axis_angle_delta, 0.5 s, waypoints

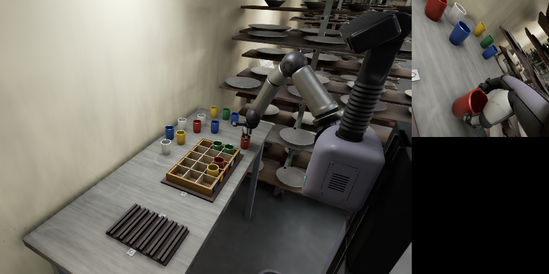R 446 -372 60, 0 0 -100, 39 -92 0, 44, tips 13 9 105, 20 66 106, 5 67 105, -8 34 55. Base. Camera 145 703 696, 38 -77 -50, -89 -46 4

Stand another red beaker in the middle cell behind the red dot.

position: 0.0 0.0 1.1; gripper: 2.7; thumb: 0.1 1.3 -0.2; index: -0.1 -0.6 0.0; middle: 0.0 -0.7 -0.1; ring: 0.0 0.0 -0.5
base: 0.0 0.0 0.0
